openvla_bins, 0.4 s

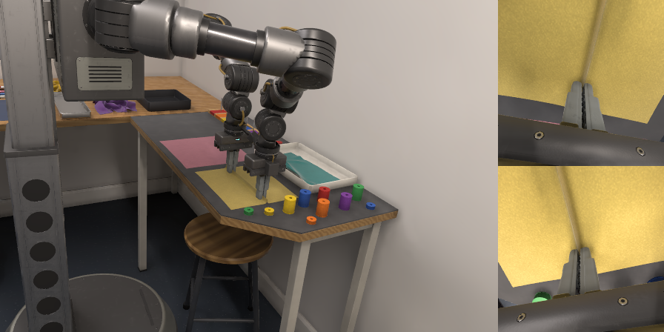R 34 80 1212, -10 91 40, 86 -12 49, 2. L -56 8 1354, -9 91 39, -87 12 -49, 2. Base. Camera 563, 10 -91 -40

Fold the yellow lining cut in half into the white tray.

130 112 121 128 128 128 0 130 112 121 128 128 128 0 128 128 128
